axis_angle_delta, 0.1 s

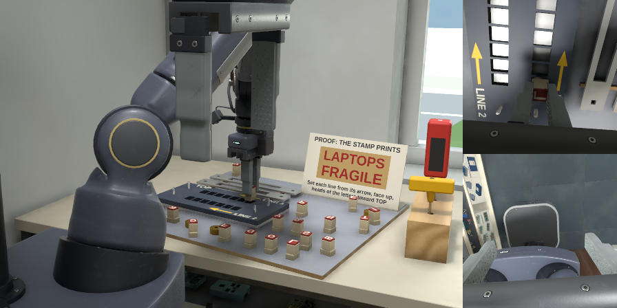R 364 -98 337, 0 0 -100, 0 -100 0, 110. L 76 608 58, 0 0 -100, 15 99 0, 16. Base. Camera 553 -505 427, -41 88 -24, 90 43 1

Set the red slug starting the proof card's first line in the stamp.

right position: 0.0 0.0 0.0; rotation: 0.71 -0.70 0.05 0.1
left position: 0.0 -0.1 -0.2; rotation: -0.04 0.10 -0.99 0.1; gripper: 0.7
base: 0.0 0.0 0.0
